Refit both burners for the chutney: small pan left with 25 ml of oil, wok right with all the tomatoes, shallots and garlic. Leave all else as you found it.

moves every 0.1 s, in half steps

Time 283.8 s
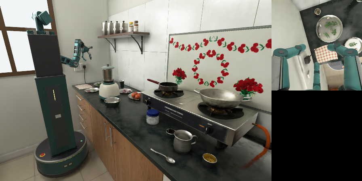C518 R350540717525595518486522403070t500456651i537521651m463522651e320549667

R518604474492500510500
R518604474492500510500
R519604478492500510500
R521606486492500510500
R524606496492500510500
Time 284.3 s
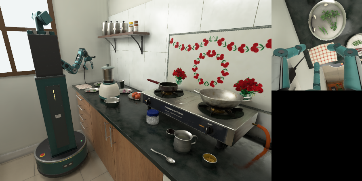C518 R355568711515598511485513402070t500456651i537521651m463522651e320566654

R529604509492502510500
R535600522494502510500
R538596533494500510500
R541588543494500510500
R540574549494500508500
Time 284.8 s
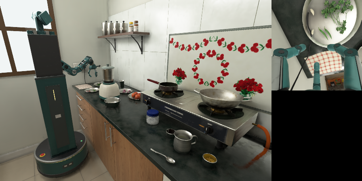C518 R364595717505600504483504402070t500456651i537521651m463522651e322567651

R538562550495500505500
R529546540497500505500
R520532530
R514518521500500500500
R508510512500500500500
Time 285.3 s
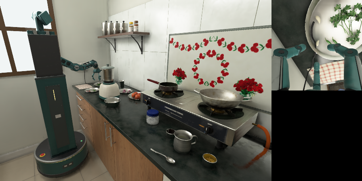C518 R371607727500600499482499402070t500456651i537521651m463522651e327555658

hold
R501500502
hold
hold
hold
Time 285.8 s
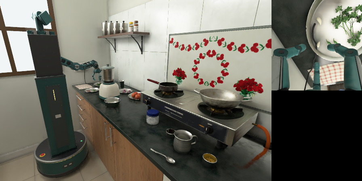C518 R372608727500600500483500402070t500456651i537521651m463522651e328554658

R496500486494500502500t500498501i503502501m497501501
R490502470486500504500t500492501i508504501m493504501
R485504452480500503500t500487501i512507501m488507501
R481506445476500504500t500483501i515508501m485509501
R483512451476500504500m488507500
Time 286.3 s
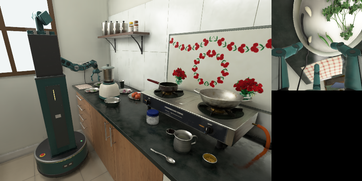C518 R369609718498599487483487402095t500444652i548528652m452528653e326557657

R488516464482500503500t500493500
R492522479488500501500
R497524490
R499520498
R500514500
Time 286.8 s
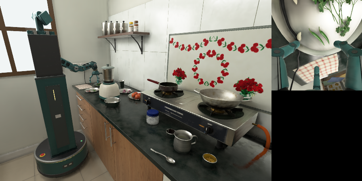C518 R367614712497597478483477404109t500438652i554531653m445532653e326559656

hold
Rt500498500
R506502500
R516502498
R522500496
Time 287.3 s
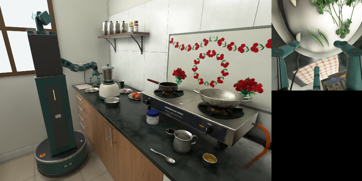C518 R369615712496597478483477404110t500436652i554531653m445532653e327557657

R524498496
R522498496
R519500495t500501500
R516500498
R512500499
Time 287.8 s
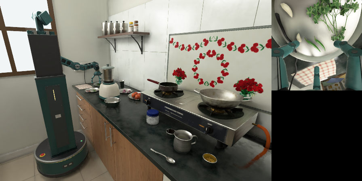C518 R374615711496597478483477404110t500437652i554531653m445532653e330553657

hold
R502498499
hold
hold
R498476507504500501500t500503500i498499500m502499500
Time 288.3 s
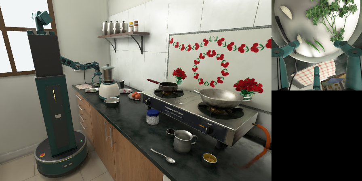C518 R375615711497597478483477404110t500437652i554531653m445532653e331552657

R500456516508500500500t500508500i494496500m507496500
R507464535518500497500t500512500i490494500m510494500
R514482550526500495500i490494500m510494500
R515494548524500496500t500506500i490494500m510494500
R512498536518500497500t500503500i490494495m510494496
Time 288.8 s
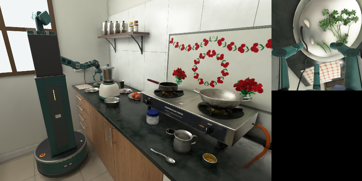C518 R377608721499600494483494402085t500449652i543525653m456525653e332551657

R508500523512500497500t500504500i490494491m510494492
R506498513508500498500t500509496i490494487m510494488
Rt500512491i489494488m511494487
R501500502t500511489i490494492m510494491
Rt500512488i491495496m510494496
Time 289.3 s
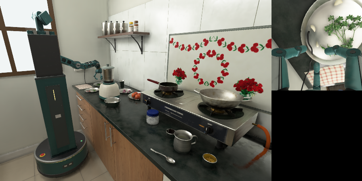C518 R378608725500600500483500402050t500462645i526515638m473516638e332550658

Rt500510492m508496499
Rt500508496i495497500m505497500
Rt500505499
Rt500504500i498499500
Rt500504500
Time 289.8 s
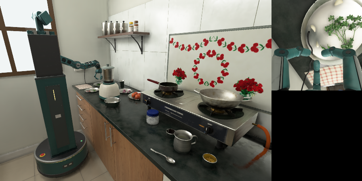C518 R378608725500600500483500402031t500474637i519511637m481511637e332550658

Rt500496501m501499499
R499496498t500500499i503502500m497501500
R503474495500502500500
R508448490500504500500t500502499
R514420482500506500500
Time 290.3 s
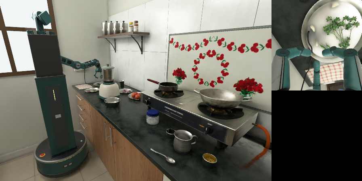C518 R379602724500600500481500402034t500475636i522513637m478512637e332551657

R515406477500506500500
R513410480500506500500
R510430485
R506462492
R501486498
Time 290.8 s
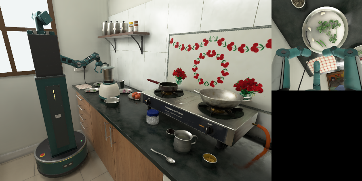C518 R382583719500600500477500403035t500475636i522513637m478513637e335547657

R500498500
hold
B501500500
B510500501
B523500502
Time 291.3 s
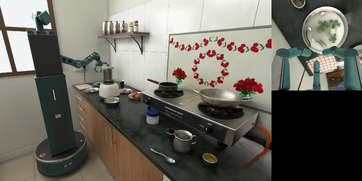C518 R382583720500600500478500403035t500475636i522513637m478513637e335547658

B532500502
B530500502
B517500502
hold
hold
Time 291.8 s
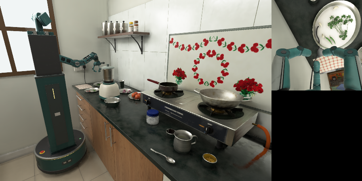C518 R373583732501600499478499402035t500475636i522513637m478513637e327547667

hold
hold
hold
hold
hold
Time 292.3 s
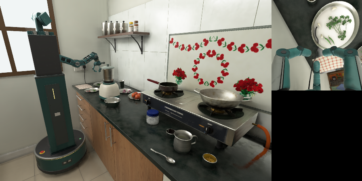C518 R374583731500600500478500402035t500475636i522513637m478513637e328547667

hold
hold
R501520498500502500500
R504542493
R510566485500504500500
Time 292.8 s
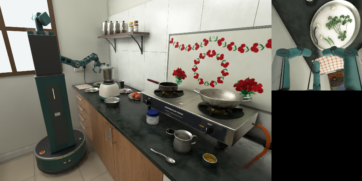C518 R375587729500600500477500403035t500475636i522513637m478513637e327549666

R514576482500506500500
R512574482500506500500
R509560487500504500500
R506546492
R505534495500502500500
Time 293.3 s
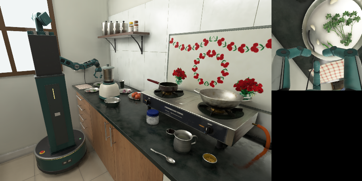C518 R378604725500600500474500404035t500475636i522513637m478513637e327555662

R505522495
R503512495
R501506498
R500502500
hold
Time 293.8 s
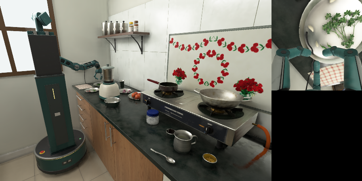C518 R378608725500600500473500404035t500475636i522513637m478513637e327555662

hold
hold
R502520499t500502500i498499500m502499500
R504542501t500503499i497498498m503498498
R507554502t500502500i498499500m502499500
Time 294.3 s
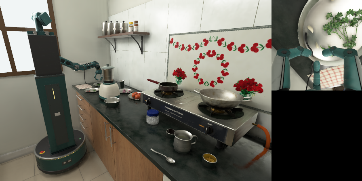C518 R379612725500600500473499404032t500476636i521512637m479512636e327555662

R507554504t500502499i497498498m503498498
R507546502t500500501i500500501m500500501
R506534500501502498500
R504522501
R500512500
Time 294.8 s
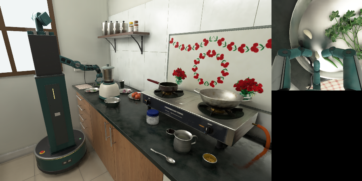C518 R380623725500600500472500404029t500477637i520511637m480511637e329549664

R500504500
R500504500
hold
hold
hold
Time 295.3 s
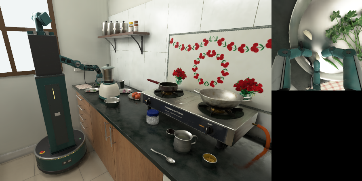C518 R380624725500600500472500404029t500477637i520511637m480511637e330548664

Rt500505500i495497500m505497500
hold
Rt500505500
Rt500504500i495497500m505497500
Rt500504500i495497500m504497500
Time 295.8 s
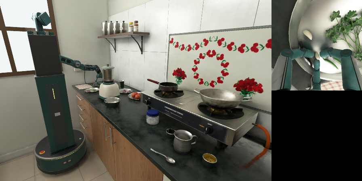C518 R380624725500600500472500404018t500483637i515509637m486508637e330548664

Rt500504500m504497500
Rt500504500i495497500m505497500
Rt500500499i498499499m501499499
Rt500502497i495497496m504498496
R498490501t500504496i493496494m507496494
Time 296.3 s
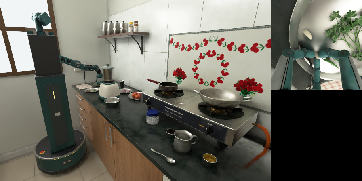C518 R380624725500600500472500404011t500485636i511507637m489507637e330548664

R496468499t500505496i492495494m508496494
R495446495
R494424487501500498500t500504498
R498410476503502495500
R502406460504506493500
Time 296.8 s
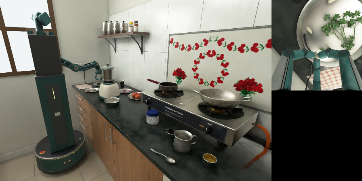C518 R379608723503600502472502404009t500487635i511506636m490506636e326559659

R506406447506508490500
R510408437507508488500
R513410434509508487500
R515414434509510487500
R515414434509510487500
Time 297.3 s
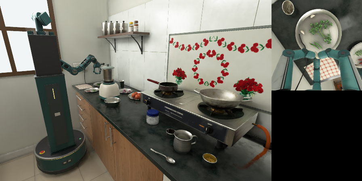C518 R382584707515598509465514407009t500487635i511506636m490506636e325567651

R515414432509508487500
R515412434508508485500
R515410434508510485500
R515412434509510487500
R515412434509508487500
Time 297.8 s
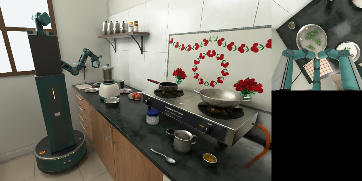C518 R386561689529594516460527413009t500487635i511506636m490506636e331565645

R515412434508508485500
R515414432508510485500
R513412432508510485500
R513412434509510487500
R513414434509508487500
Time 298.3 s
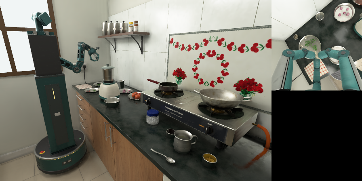C518 R390537671543588521457541419009t500487635i511506636m490506636e341557638

R515414434508508485500
R514416436508508485500
R510428445507508488500
R507446457506506492500
R504468476505504495500
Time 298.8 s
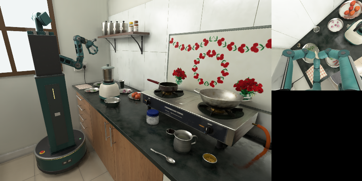C518 R394517656554580524457551426009t500487635i511506636m490506636e351545628

hold
hold
hold
Rt500503498i492495494m506497496
hold
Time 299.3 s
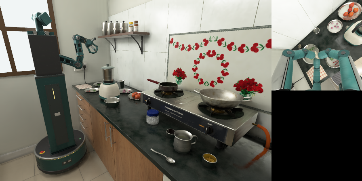C518 R394515655555580525457552426009t500487635i511506636m490506636e351545627

B498500500
B494500500
B490500500
B486500500
B482500500
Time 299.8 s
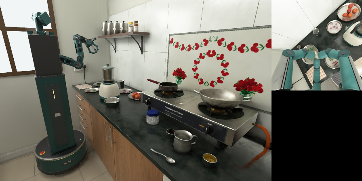C518 R396515652555580524457552426009t500487635i511506636m490506636e354545624

B477500500
B473500499
B469500499
B466500499
B462500500
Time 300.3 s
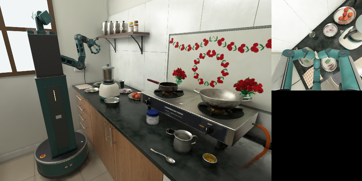C518 R405515640555580524457552426009t500487635i511506636m490506636e363545612

B458500500
B454500500
B451500499
B448500499
B445500499
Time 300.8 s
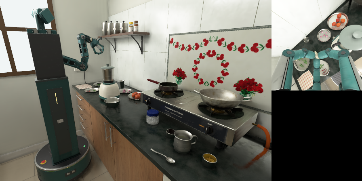C518 R420515619555580524457552426009t500487635i511506636m490506636e377545591

B442500500
B439500500
B437500500
B434500499
B432500499
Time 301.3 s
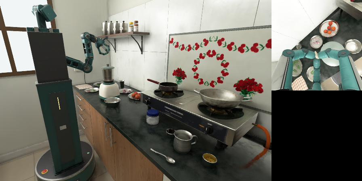C518 R439515592555580524457552426009t500487635i511506636m490506636e397545564

B431500499
Rt500503499i492494493m506497496 B429500499
B428500499
B426500499
B425500500
